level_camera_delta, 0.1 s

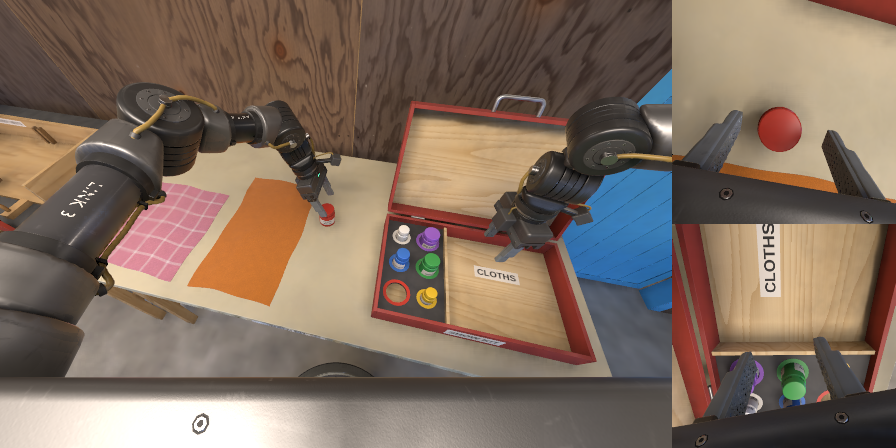R 368 493 299, 0 100 0, 0 0 -100, 57. L -30 577 502, 37 93 -8, -22 0 -98, 78. Base. Head 0 54. Camera 674, 0 81 59, 100 0 0

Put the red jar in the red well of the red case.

R500500500 L500528501 B500500500
